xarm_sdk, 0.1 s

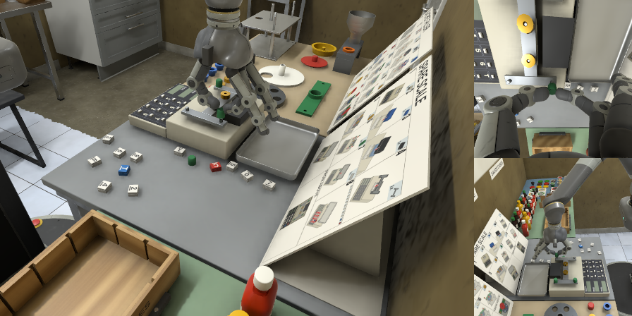R 537 342 115, 3 -1 -100, 100 6 3, 10, tips 0 -19 158, 30 111 167, 0 15 161, -30 111 168. Camera 847 -177 470, -35 69 -63, 86 50 7
arm.set_servo_cartesian([537.4, 341.8, 114.6, 178.0, 0.4, 93.1])
arm.set_gripper_position(56)
arm.move_thumb(0.0, -18.8, 158.5)
arm.move_index(30.3, 110.9, 167.4)
arm.move_middle(0.0, 14.6, 160.7)
arm.move_ring(-30.3, 110.7, 168.0)

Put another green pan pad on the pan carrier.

arm.set_servo_cartesian([537.7, 344.9, 114.4, 177.9, 0.2, 93.2])
arm.set_gripper_position(0)
arm.move_thumb(0.0, -16.1, 157.3)
arm.move_middle(0.0, 10.6, 159.2)
arm.move_ring(-30.3, 110.6, 168.1)
